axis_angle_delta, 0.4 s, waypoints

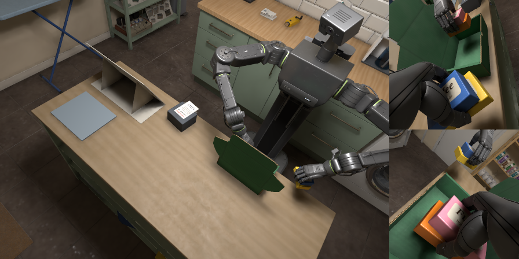R 518 -46 958, 0 0 -100, 0 100 0, 49, tips 13 6 104, 17 67 106, 4 68 105, -11 68 102, -23 74 92. L 459 234 975, 0 0 -100, -58 82 0, 50, tips 13 -8 105, 18 -70 105, 4 -70 106, -11 -71 102, -23 -66 92. Base. Camera 1200 66 1918, -51 -30 -81, -63 77 12

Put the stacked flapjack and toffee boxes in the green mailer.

right position: 0.1 -0.2 0.2; gripper: 3.4; thumb: 0.0 2.2 -0.2; index: 0.0 -1.2 -0.2; middle: 0.0 -0.7 -0.1; ring: 0.0 -0.3 0.0; little: 0.0 0.0 0.0
left position: 0.0 -0.3 0.2; rotation: 0.81 -0.57 -0.11 0.1; gripper: 3.5; thumb: 0.1 -2.2 -0.3; index: 0.0 1.1 -0.1; middle: 0.0 0.6 -0.1; ring: 0.0 0.3 0.0; little: 0.0 0.0 0.0
base: 0.0 0.0 0.0
